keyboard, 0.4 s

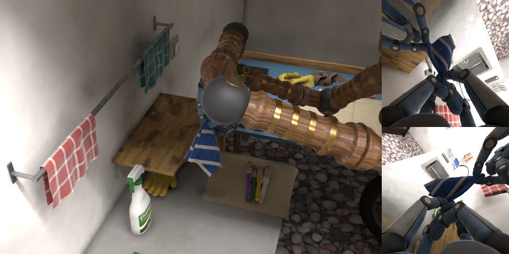R 72 966 1284, -35 30 -88, -93 -18 31, 0, tips 0 -3 174, -25 0 111, 8 12 180, 18 0 144. L 49 870 1212, -26 93 -27, 93 17 -32, 0, tips 0 5 175, -27 0 110, 5 -14 183, 12 0 139. Base. Camera 2206, -1 59 81, 100 1 0

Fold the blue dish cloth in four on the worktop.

R> d4 r10 w7 i4 e1 l2 L> d1 r3 s2 i4 e1 l2
